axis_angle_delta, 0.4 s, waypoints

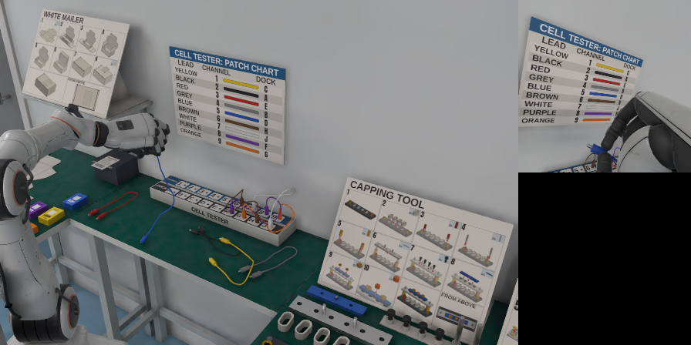R 601 -8 296, 57 -12 -81, 46 -77 44, 0, tips 24 53 154, 26 79 156, 9 64 89, -14 61 80, -31 59 72. Base. Camera -620 -691 983, 83 26 -49, 29 -96 -1

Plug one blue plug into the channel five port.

position: 2.3 -2.5 -5.0; rotation: -0.87 0.24 0.43 29.3; gripper: 0.0; thumb: 0.1 1.0 -0.4; index: 0.1 -1.0 -0.5; middle: 0.0 0.0 0.0; ring: 0.0 0.0 0.0; little: 0.1 0.0 0.0
base: 0.0 0.0 0.0
